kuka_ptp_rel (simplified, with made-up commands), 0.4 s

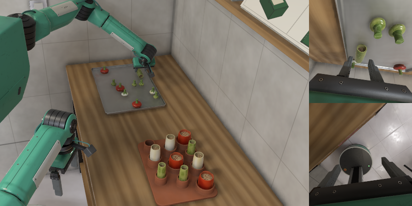R joints 71 45 -80 133 -102 97 -93, 396 -150 1040, 0 0 -100, 0 -100 0, 110. L joints 79 79 -114 78 -120 77 -51, 413 787 907, -28 56 -78, -89 -45 0, 42. Torso joints 742. Base. Camera 767 -844 1854, -13 81 -57, 98 19 5

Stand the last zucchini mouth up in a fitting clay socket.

R: PTP_REL {A1 0.00, A2 0.10, A3 0.02, A4 0.21, A5 -0.01, A6 0.00, A7 0.10}
L: PTP_REL {A1 -1.41, A2 -2.94, A3 -3.66, A4 -3.45, A5 1.84, A6 -4.29, A7 1.91}
